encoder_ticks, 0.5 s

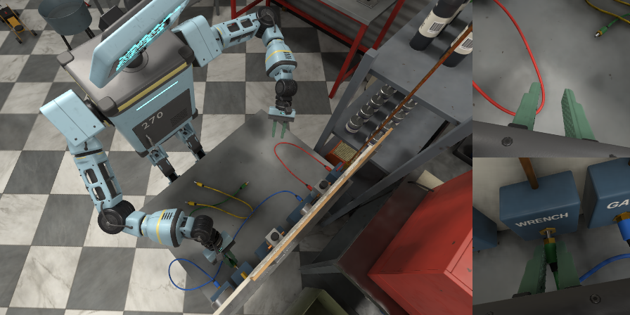R joints 60 25 -57 79 21 -62 48, 646 -175 64, 67 1 -74, 1 -100 0, 14. L joints 47 84 -56 116 99 -38 -36, 409 340 125, 37 -53 -76, -81 -59 1, 29. Torso joints 499. Base. Camera 717 -178 1096, -33 28 -90, 69 72 -3
2732,2327,1394,2947,2283,1339,2600,14,2579,3001,1409,3363,3180,1621,1642,29,499,0,0,2048

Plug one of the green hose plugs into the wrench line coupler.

2758,2294,1396,2865,2298,1370,2568,0,2581,2996,1409,3357,3180,1616,1641,29,499,0,0,2048
